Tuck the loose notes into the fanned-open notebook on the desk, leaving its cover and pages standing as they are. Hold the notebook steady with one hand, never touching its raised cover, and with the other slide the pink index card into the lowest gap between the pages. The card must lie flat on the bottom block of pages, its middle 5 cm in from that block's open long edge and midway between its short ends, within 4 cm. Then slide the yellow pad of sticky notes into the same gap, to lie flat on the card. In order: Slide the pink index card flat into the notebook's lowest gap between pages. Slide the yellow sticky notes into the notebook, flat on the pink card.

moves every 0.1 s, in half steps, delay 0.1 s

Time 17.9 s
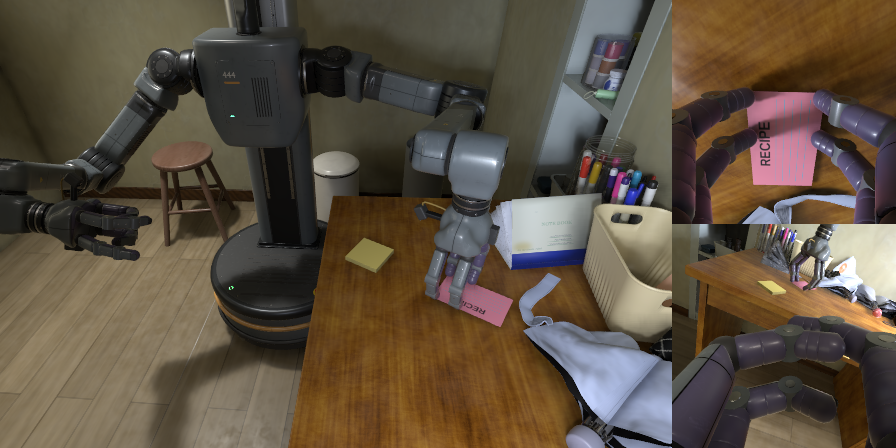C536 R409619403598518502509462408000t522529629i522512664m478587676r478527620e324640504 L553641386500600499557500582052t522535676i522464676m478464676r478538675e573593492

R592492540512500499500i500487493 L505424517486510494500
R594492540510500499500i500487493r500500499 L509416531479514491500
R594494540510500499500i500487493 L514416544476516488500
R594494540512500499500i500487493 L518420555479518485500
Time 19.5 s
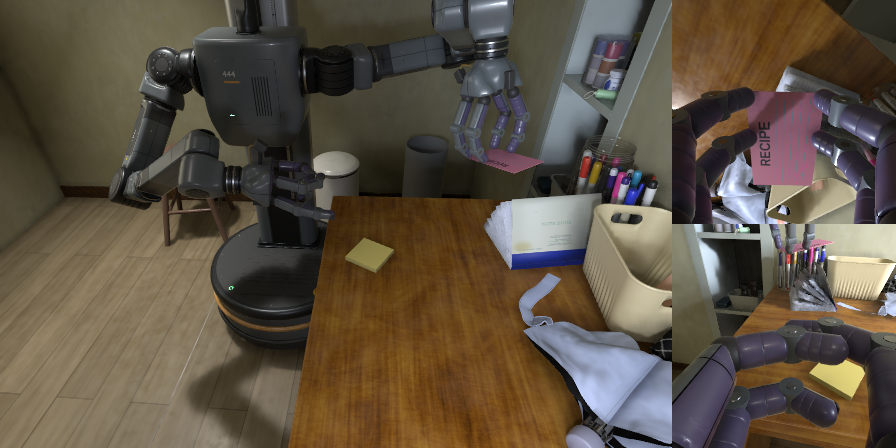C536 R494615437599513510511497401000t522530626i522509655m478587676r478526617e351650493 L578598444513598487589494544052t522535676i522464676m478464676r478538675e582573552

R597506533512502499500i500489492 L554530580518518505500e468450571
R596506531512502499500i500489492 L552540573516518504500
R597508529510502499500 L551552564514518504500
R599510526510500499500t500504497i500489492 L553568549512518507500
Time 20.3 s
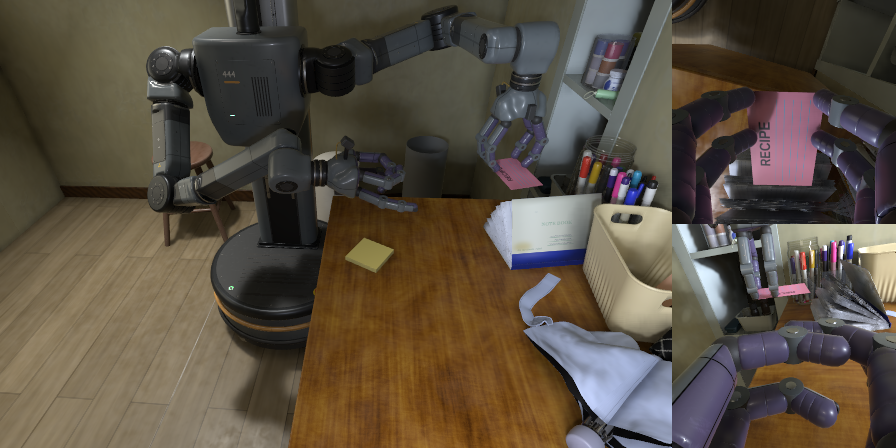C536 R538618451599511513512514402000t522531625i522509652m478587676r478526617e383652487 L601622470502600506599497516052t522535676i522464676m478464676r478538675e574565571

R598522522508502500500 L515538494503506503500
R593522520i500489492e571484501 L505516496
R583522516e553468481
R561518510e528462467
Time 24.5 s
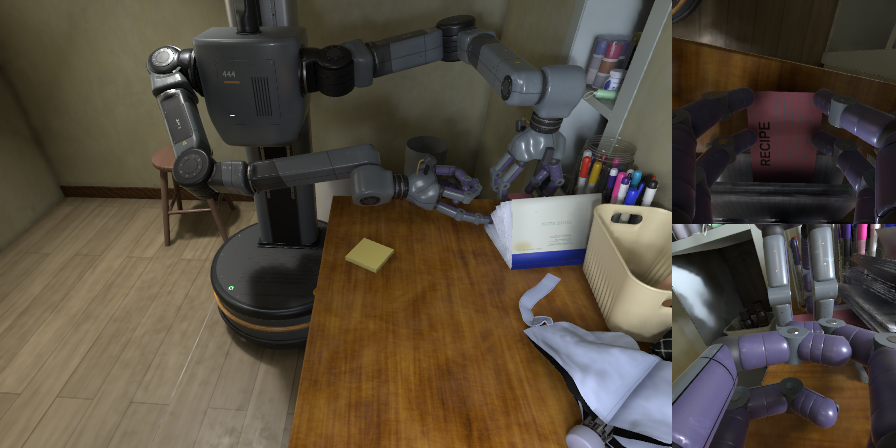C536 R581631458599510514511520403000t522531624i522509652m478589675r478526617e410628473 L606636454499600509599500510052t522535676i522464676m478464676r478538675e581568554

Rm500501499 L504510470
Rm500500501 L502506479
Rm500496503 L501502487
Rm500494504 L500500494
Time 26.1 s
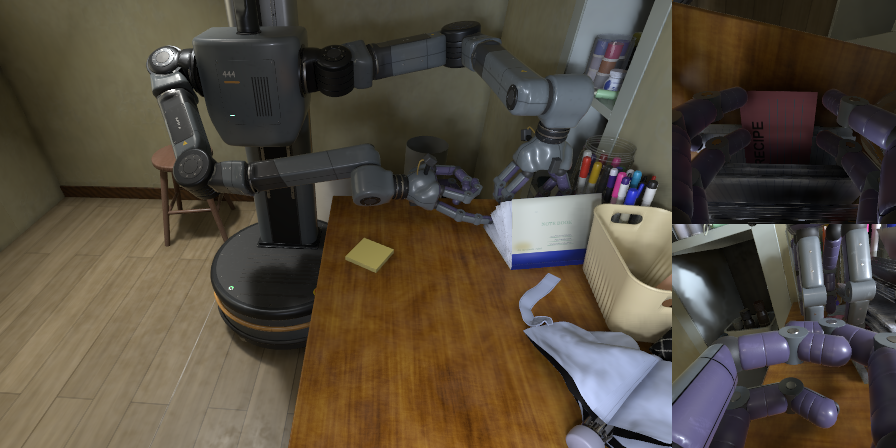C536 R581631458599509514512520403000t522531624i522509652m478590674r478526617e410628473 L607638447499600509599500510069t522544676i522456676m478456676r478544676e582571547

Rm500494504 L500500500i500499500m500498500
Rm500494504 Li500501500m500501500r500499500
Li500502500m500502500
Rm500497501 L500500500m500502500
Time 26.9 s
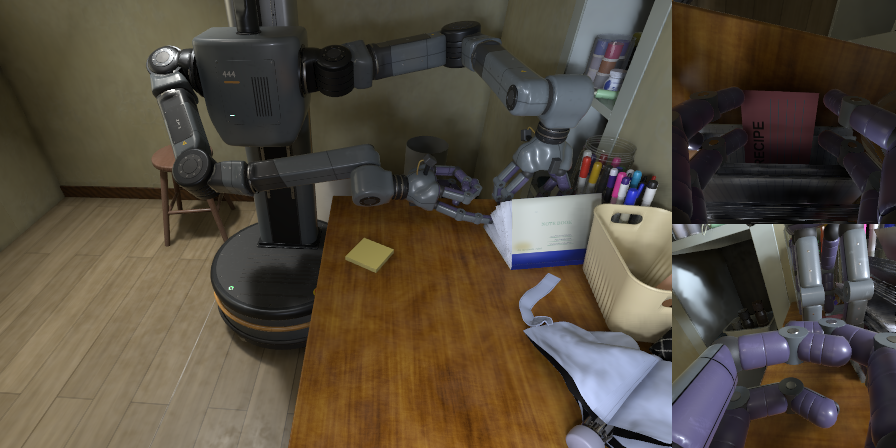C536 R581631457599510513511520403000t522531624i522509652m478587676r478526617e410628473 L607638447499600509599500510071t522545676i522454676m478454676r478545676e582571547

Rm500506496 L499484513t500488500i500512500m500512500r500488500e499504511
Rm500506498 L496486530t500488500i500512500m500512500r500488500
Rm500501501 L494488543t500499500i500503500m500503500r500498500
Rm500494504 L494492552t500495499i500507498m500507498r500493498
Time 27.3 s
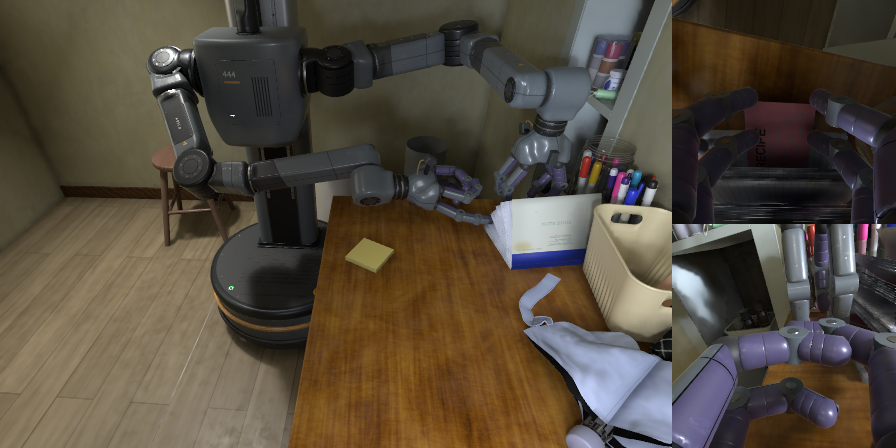C536 R581631458599509514512520403000t522531624i522509652m478590674r478526617e410628473 L607635452499600509599500510043t522530676i522468676m478468676r478532676e582571550

Rm500494504 L494498552t500497500i500504500m500505500r500496500
Rm500494504 L495504549i500505499m500505499r500495499
R501504502m500495503 L495510541t500500501i500500501m500500501r500500501
Rm500496501 L497518526t500499500i500502500m500501500r500499500
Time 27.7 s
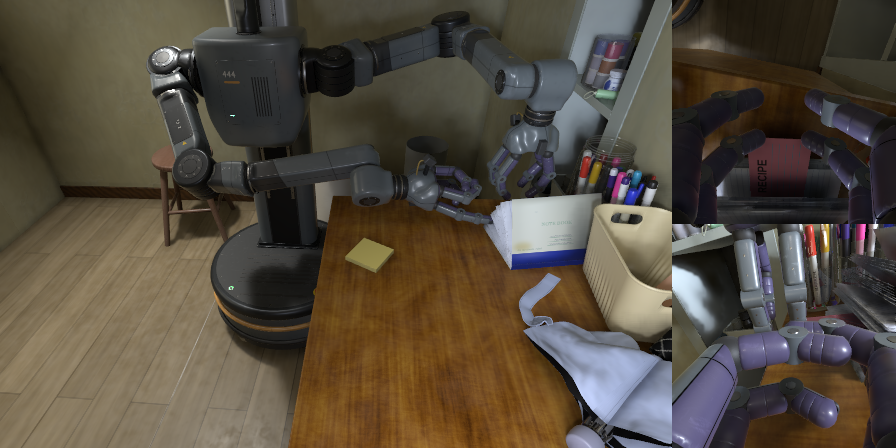C536 R580631457599510513511520403000t522531624i522509652m478587677r478526617e409628473 L605634461500600509599500510036t522527675i522472675m478472675r478527675e578567561

Rm500500499 L500520506t500496499i500506499m500506499r500494499
Rm500506496 L502518491t500499500i500501500m500501500r500499500
Rm500506496 L501512483r500501501
Rm500506496 L502506477i500497501r500503501
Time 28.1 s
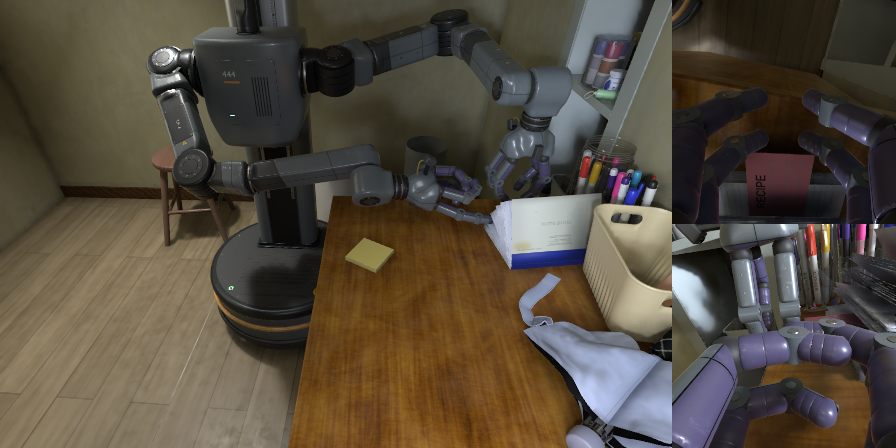C536 R581631457599510513511520403000t522531624i522509652m478586676r478526617e410628473 L605639463499600509599500510031t522525675i522475675m478475675r478525675e578566563

Rm500506496 L505502472
Rm500505498 L504502470
Rm500504499 L502502470
Rm500497503 L503502472
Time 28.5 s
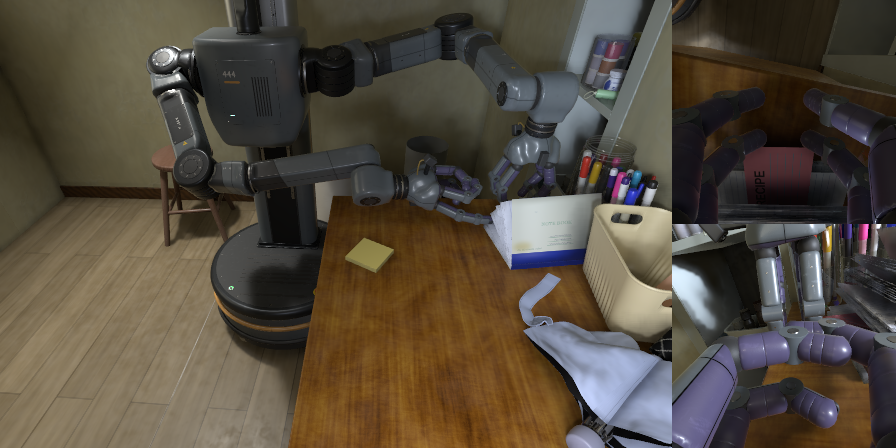C536 R581631458599509514512520403000t522531624i522509652m478589674r478526617e410628473 L606639457499600509599500510034t522526676i522473676m478474675r478527676e580568557

Rm500494504 L502502479
Rm500494504
Rm500495503 L499500498
Rm500497501
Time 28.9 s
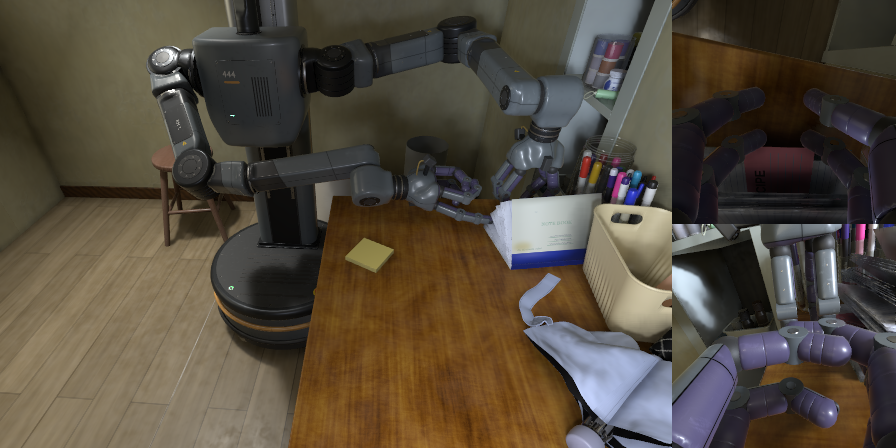C536 R580631457599510513511520403000t522531624i522509652m478585678r478526617e409628473 L606640454499600509599500510034t522526676i522473676m478474675r478527676e581569553

Rm500500499 L500500500
Rm500505497 L499496502t500508500i500492500m500492500r500508500
Rm500506496 L495488512t500517500i500484500m500483500r500516500
Rm500506496 L491474521500498500500t500524500i500477500m500476500r500523500
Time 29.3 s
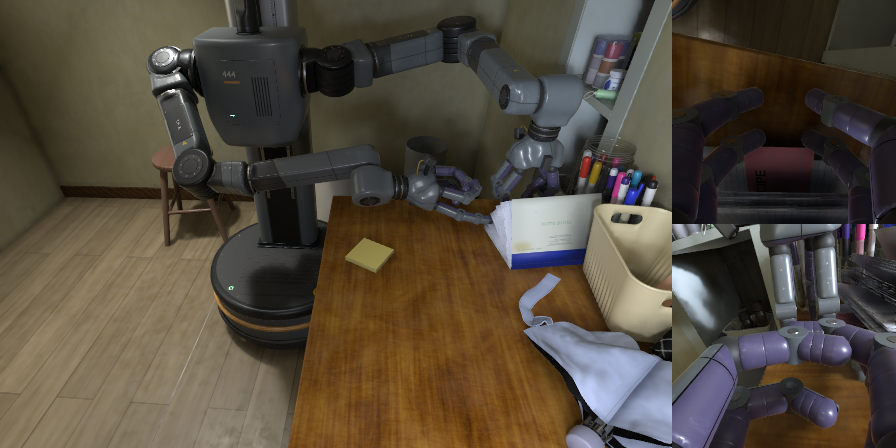C536 R581631457599510513511520403000t522531624i522509652m478586676r478526617e409628473 L606639454499600509599500510041t522530676i522470676m478470676r478530676e581569553

Rm500506496 L489452528499492498500t500522500i500477500m500477500r500522500e490494532
L487434529496486495500e488496539
Rm500505499 L484424523494478493500i500492500r500508500e487496537
Rm500498502 L480422518494472493500
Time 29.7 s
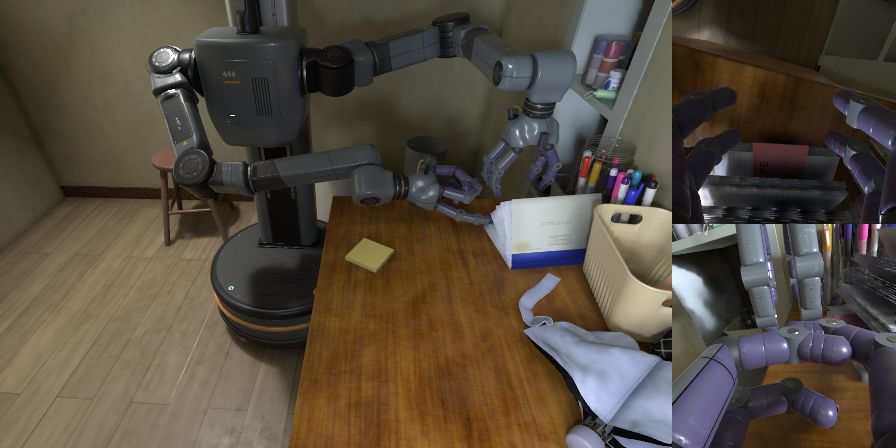C536 R581631458599509514512520403000t522531624i522509652m478589674r478526617e410628473 L604628460502600507598497518089t522555676i522446676m478446676r478553676e579567560

Rm500494504 L476426511492468494500
Rm500494504 L474432503492466494500
Rm500494504 L468436499493466496500
Rm500496502 L462438492491466498500
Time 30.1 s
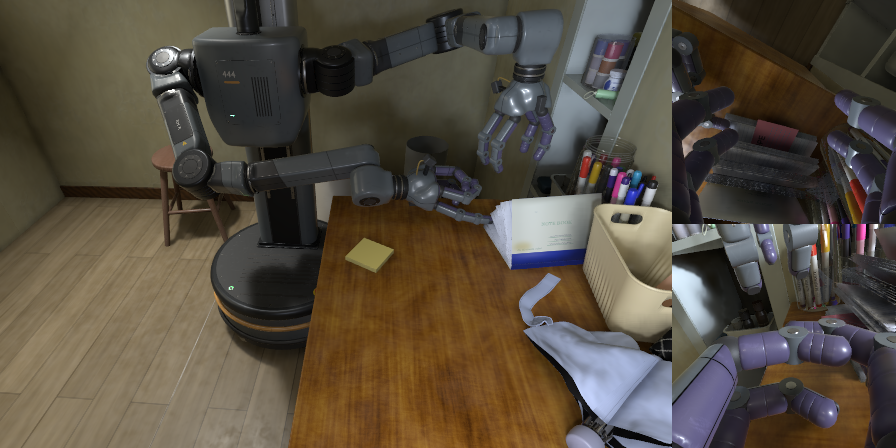C536 R580631457599509513511520403000t522531624i522509652m478586677r478526617e410628473 L598611462506600501590494542091t522556676i522445676m478445676r478555676e576566566

Rm500497501 L457442487492464500500e499488496
Rm500502498 L451446483492464502500e499476488
Rm500506496 L448450479492466502500e495464489
Rm500506496 L447456475493466504500e496466485
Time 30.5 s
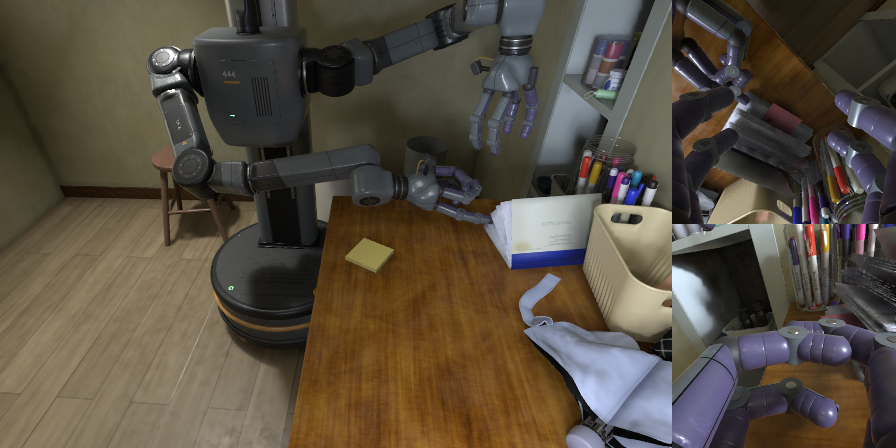C536 R581631457599510513511520403000t522531624i522509652m478586677r478526617e409628473 L588599458507600496575497566091t522556676i522445676m478445676r478555676e576563565

Rm500506496 L444462472495464505500e503478474
Rm500505497 L441466469495464505500e506484469
Rm500503498 L438472465495464505500e501472473
Rm500502500 L438476463496466507500e503478468
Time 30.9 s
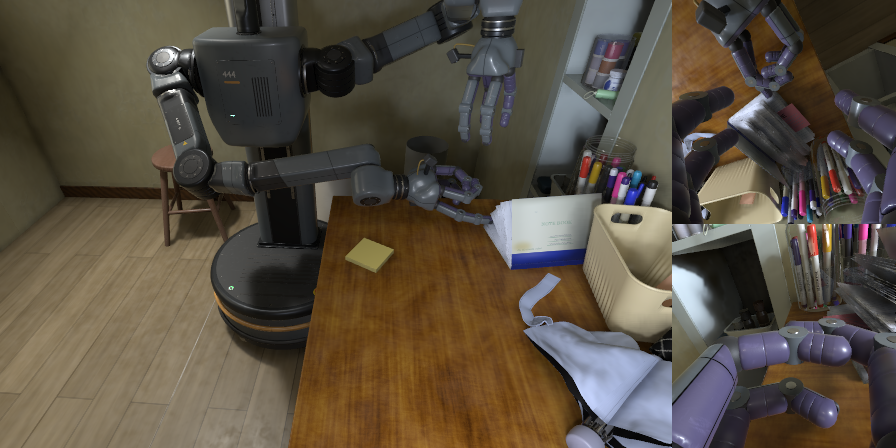C536 R581631458599509514512520403000t522531624i522509652m478589674r478526617e410628473 L576590452506600494554502584091t522556676i522445676m478445676r478555676e576557561

Rm500496503 L437480462496466507500
Rm500494504 L439486461496464507500
Rm500494504 L437492460495464505500
Rm500495503 L437494460495464505500e500480463
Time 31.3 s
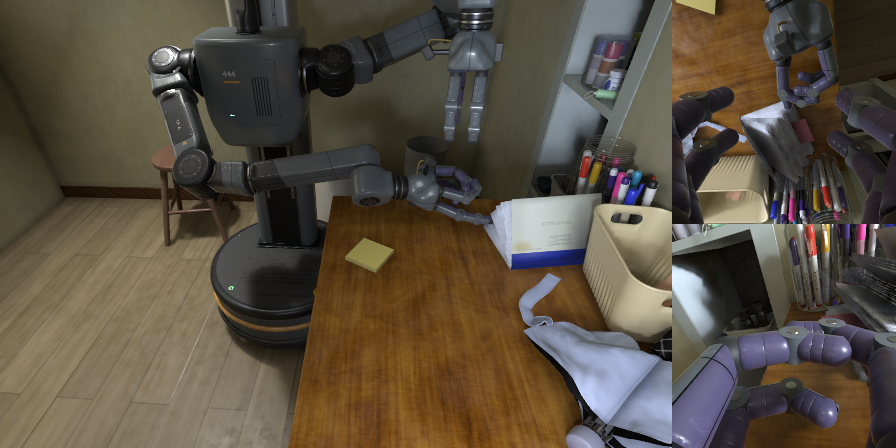C536 R580631457599509513511520403000t522531624i522509652m478587676r478526617e410628473 L563587445503600493533506594091t522556676i522445676m478445676r478555676e578554551

Rm500497502 L436498458495464505500e495470466
Rm500499500 L437502460495464505500e499484459
Rm500502498 L438506457493464506500e500492456
Rm500506496 L440510457493464506500e497486459
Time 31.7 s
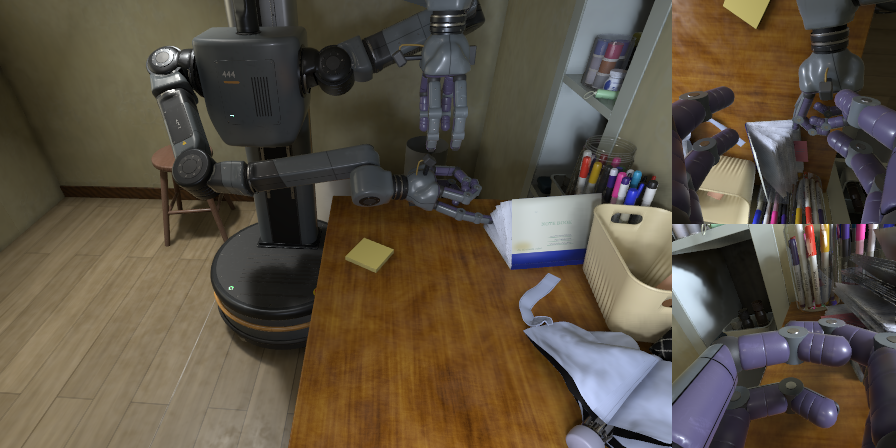C536 R580631457599510513511520403000t522531624i522509652m478586677r478526617e409628473 L547586434503599490501510600091t522556676i522445676m478445676r478555676e578551541

Rm500506496 L440514457495466505500
Rm500506496 L440518457495466505500
L442524456495464505500
Rm500503499 L444528457498464507500e480466460
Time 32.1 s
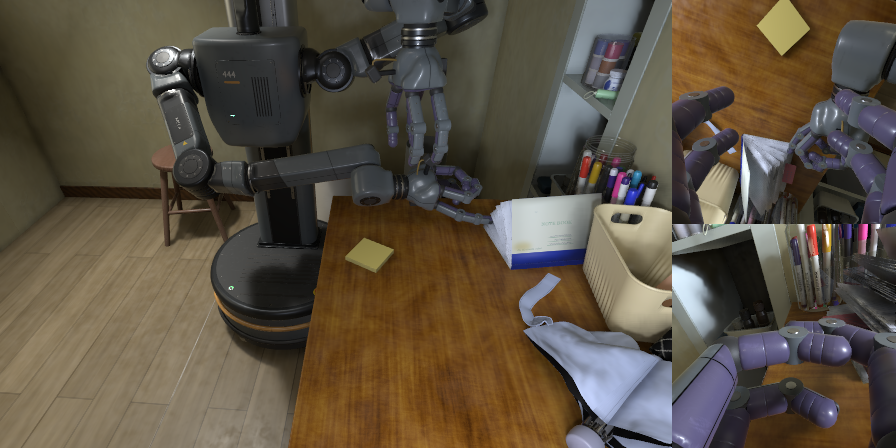C536 R581631458599509514512520403000t522531624i522509652m478589674r478526617e410628473 L533590425502599488474512596091t522556676i522445676m478445676r478555676e576545532

Rm500501501 L445532459498464507500e478466458
Rm500495504 L449540460500464506500
Rm500494504 L452544464502464506500
Rm500494504 L457550466504466505500
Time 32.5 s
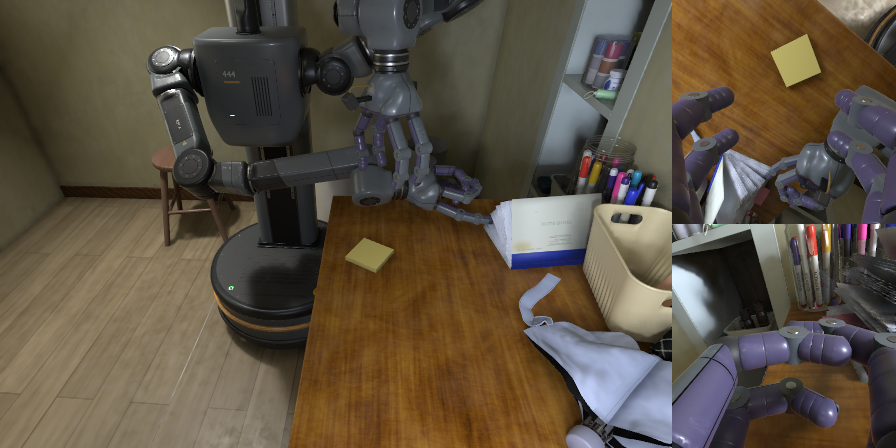C536 R580631457599509513511520403000t522531624i522509652m478588676r478526617e410628473 L521598416502599489448510585091t522556676i522445676m478445676r478555676e569536522

L464556469504466505500
Rm500497501 L470562475505464505500
Rm500504497 L475568478507464504500
Rm500506496 L482568482509470504500
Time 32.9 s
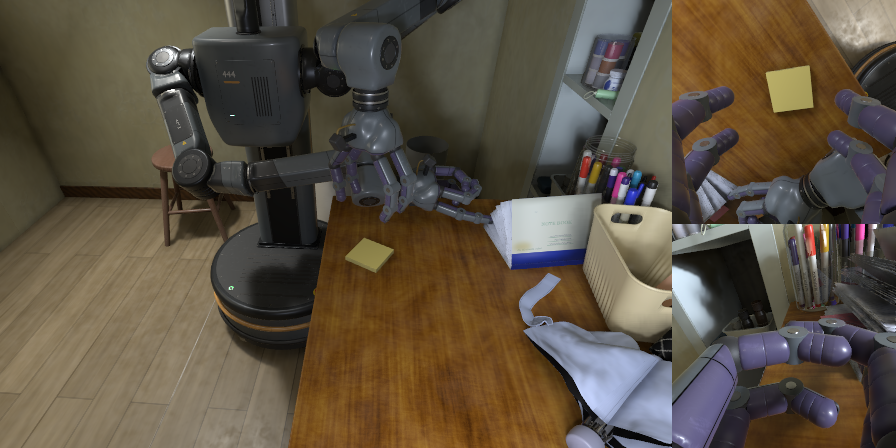C536 R580631457599510513511520403000t522531624i522509652m478585678r478526617e409628473 L513611410501600495427504568091t522556676i522445676m478445676r478555676e562529511

Rm500506496 L491560490507478502500
Rm500506496 L496542495502486501500
L499518498501494502500
hold
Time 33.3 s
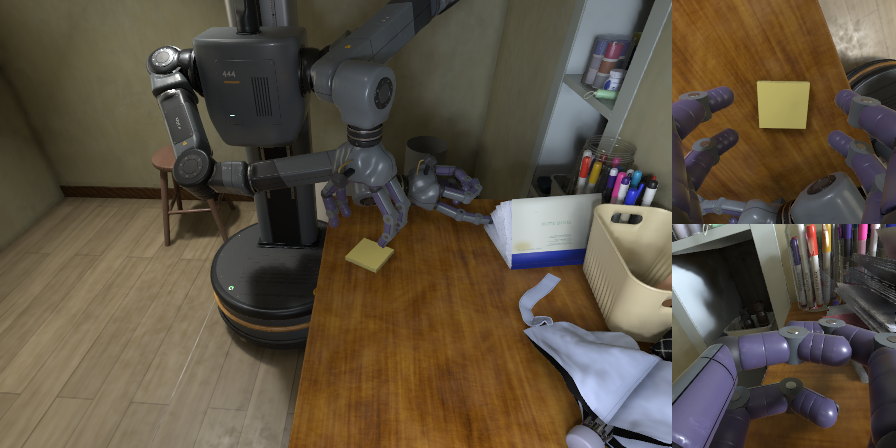C536 R581631458599509514512520403000t522531624i522509652m478589675r478526617e410628473 L511622409500600500417500556091t522556676i522445676m478445676r478555676e557528502

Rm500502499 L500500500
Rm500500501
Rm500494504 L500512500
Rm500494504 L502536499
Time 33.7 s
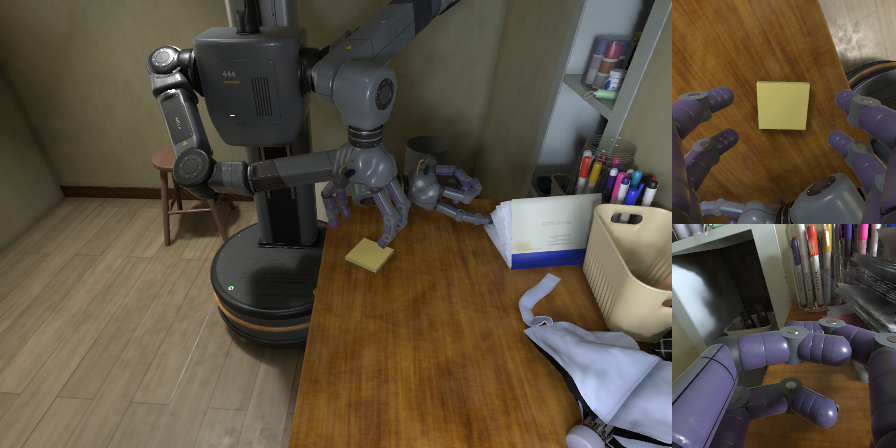C536 R581631458599509514512520403000t522531624i522509652m478589675r478526617e410628473 L511622409500600500417500556091t522556676i522445676m478445676r478555676e558528502

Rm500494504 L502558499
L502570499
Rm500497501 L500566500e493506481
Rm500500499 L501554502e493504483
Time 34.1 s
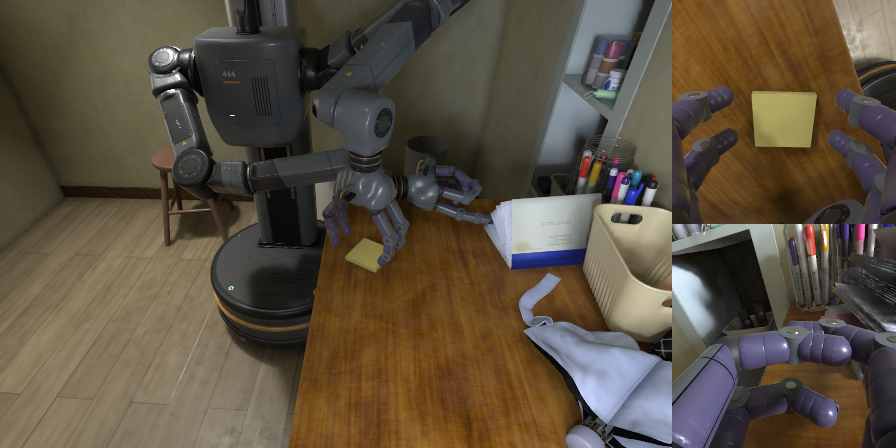C536 R580631457599510513511520403000t522531624i522509652m478586678r478526617e409628473 L511633408500600500417500556091t522556676i522445676m478445676r478555676e558530499

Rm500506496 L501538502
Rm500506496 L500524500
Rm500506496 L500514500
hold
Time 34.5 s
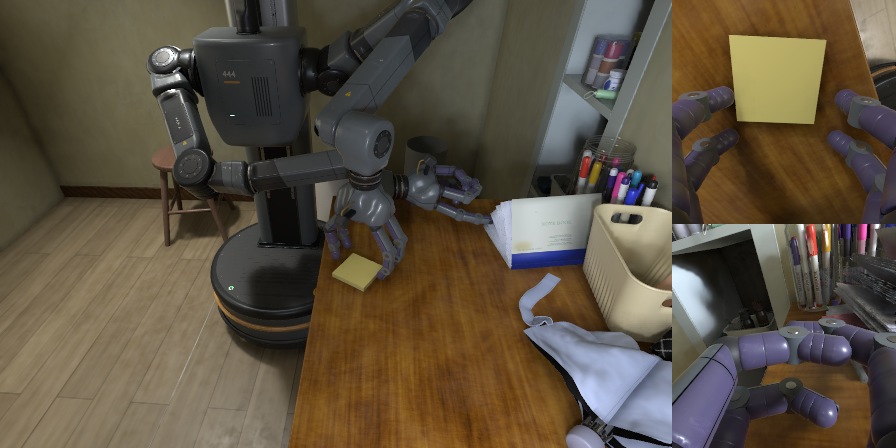C536 R581631458599510514511520403000t522531624i522509652m478588675r478526617e410628473 L511643409500600500417500556091t522556676i522445676m478445676r478555676e557531496

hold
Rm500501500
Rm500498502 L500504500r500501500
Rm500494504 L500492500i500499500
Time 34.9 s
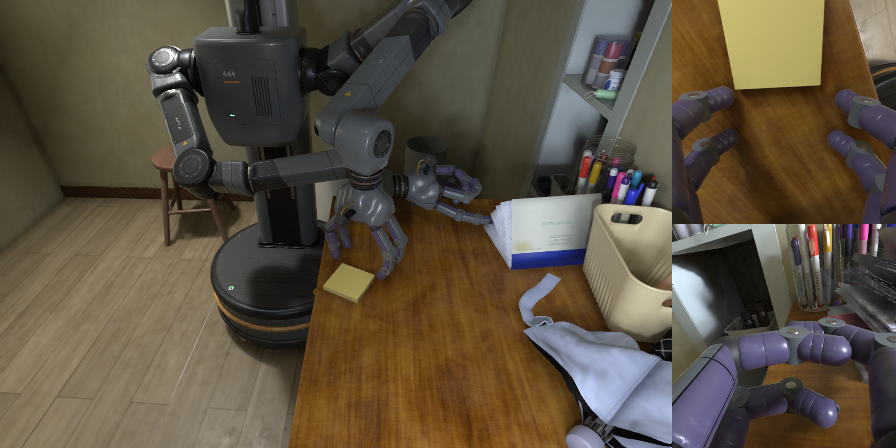C536 R581631458599509514512520403000t522531624i522509652m478590674r478526617e410628473 L511643409500600500417500556091t522556676i522445676m478445676r478555676e557531496

Rm500494504 L500468500
Rm500494503 L500444500
Rm500497502 L500436500
Rm500499500 L500448500
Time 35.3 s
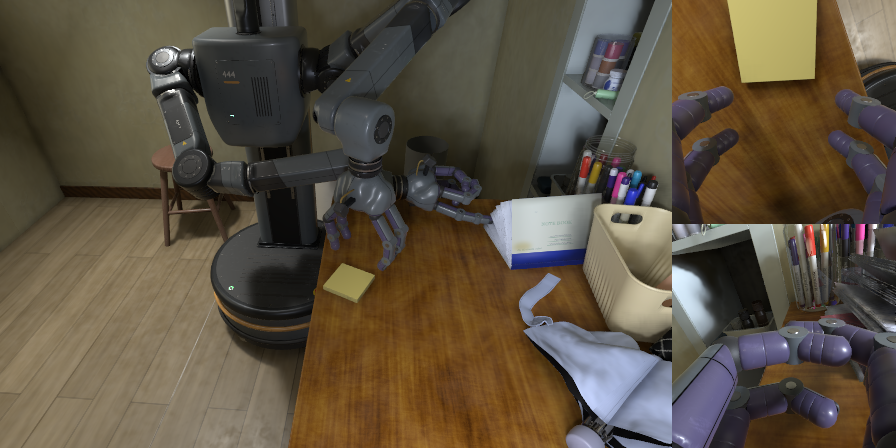C536 R580631457599510513511520403000t522531624i522509652m478585678r478526617e409628473 L511634409500600500417500556092t522556676i522444676m478445676r478556676e557530499

Rm500501499 L500476500
Rm500506496 L500496500
Rm500506496
Rm500506496
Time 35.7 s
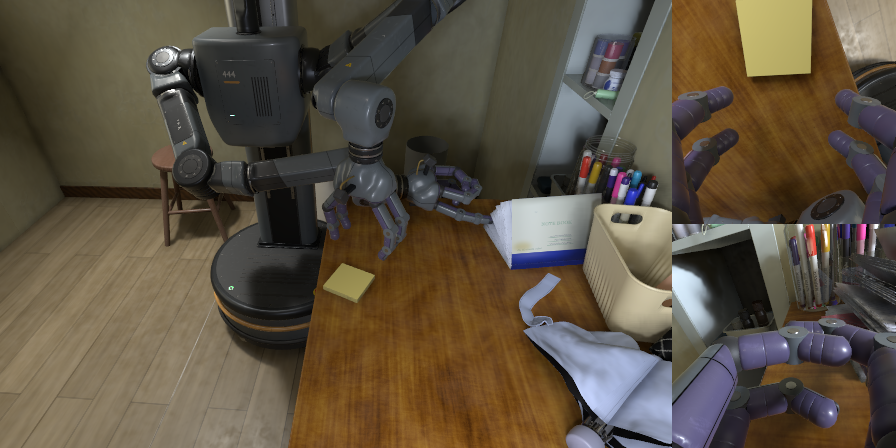C536 R581631457599510513511520403000t522531624i522509652m478587676r478526617e410628473 L511630409500600500417500556092t522556676i522444676m478445676r478556676e558529501

L494502487500498500500
Rm500504498 L483508461500494500500e483508461
Rm500502500 L473518441500490500500e477518440
Rm500496503 L470530438500490500500e479530433
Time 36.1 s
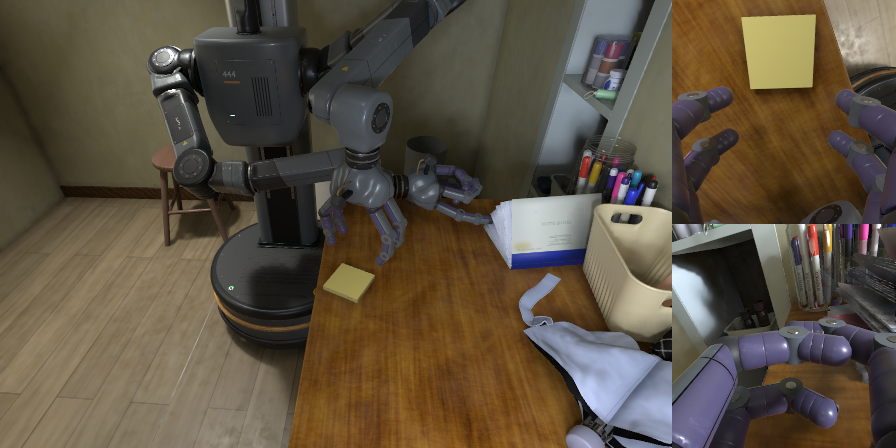C536 R581631458599509514512520403000t522531624i522509652m478589674r478526617e410628473 L509631403500600500415500553092t522556676i522444676m478445676r478556676e556530497

Rm500494504 L476540451500492500500e489534445
Rm500494504 L487550475e495526466
L498546492e500516484
Rm500497501 L500530500
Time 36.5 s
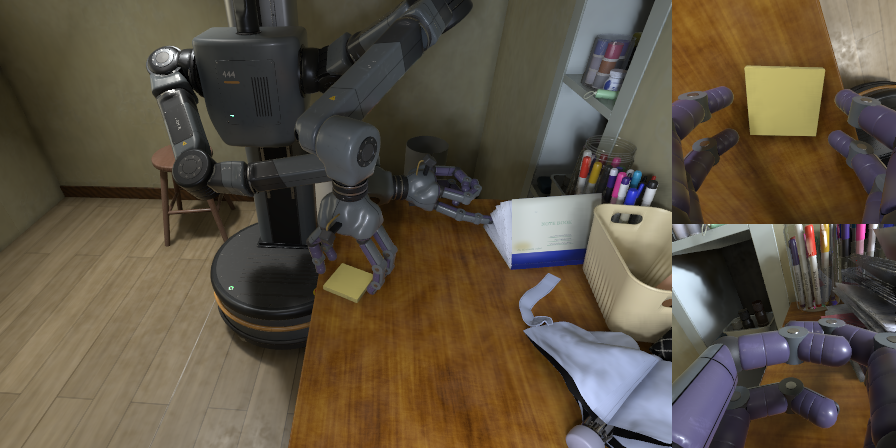C536 R580631457599509513511520403000t522531624i522509652m478586677r478526617e409628473 L504640394500600501413500549092t522556676i522444676m478445676r478556676e552536484

Rm500500499 L501516502
Rm500504497
Rm500506496
Rm500506496 Li500501500
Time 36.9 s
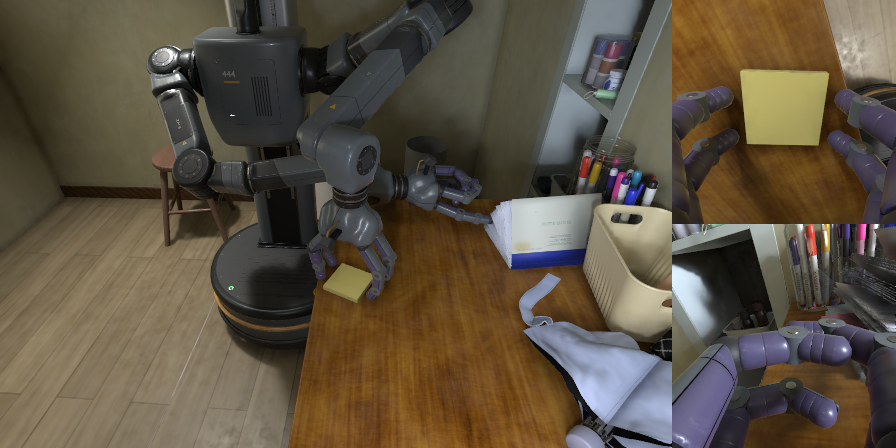C536 R580631457599510513511520403000t522531624i522509652m478586677r478526617e410628473 L504643394500600500413500549092t522556676i522444676m478445676r478555676e552537483

Rm500506496
Rm500505498 L502492501
Rm500503500 L502468501
Rm500496503 L500444500
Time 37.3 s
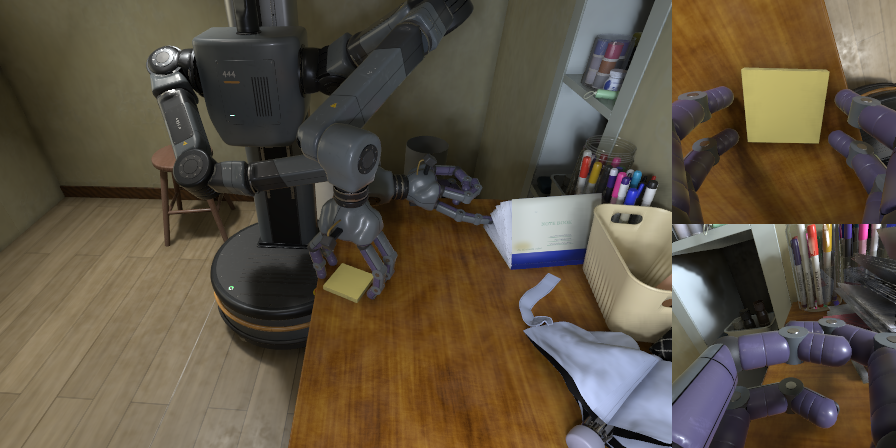C536 R581631458599509514512520403000t522531624i522509652m478589674r478526617e410628473 L505641395500600500413500549092t522556676i522444676m478445676r478556676e552537484

Rm500494504 L498434501
Rm500494504 L500450500
Rm500495503 L500476500
hold
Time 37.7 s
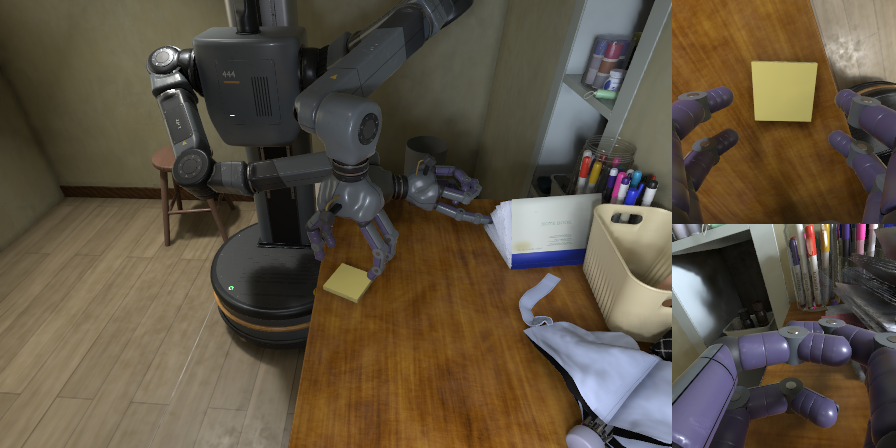C536 R580631457599510513511520403000t522531624i522509652m478586677r478526617e409628473 L504630395500600500413500549092t522556676i522444676m478445676r478556676e553534487

Rm500498500
Rm500505497
Rm500506496 Le492492500
Rm500506496 Le478476502
